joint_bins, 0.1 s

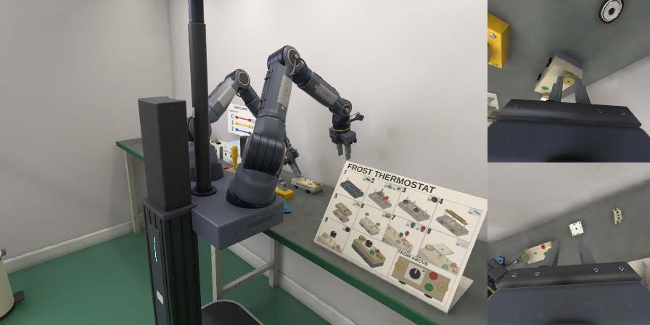R joints -45 54 -57 89 37 40 -5, 589 -137 213, 34 4 -94, -23 -96 -13, 37. L joints 3 57 2 89 16 20 101, 575 98 63, 25 -43 -87, 86 51 0, 22. Torso joints 583. Base. Camera -572 -877 612, 60 73 -31, 77 -64 0

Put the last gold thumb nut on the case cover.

128 128 128 128 128 128 128 85 128 128 128 128 128 128 128 77 128 128 128 128
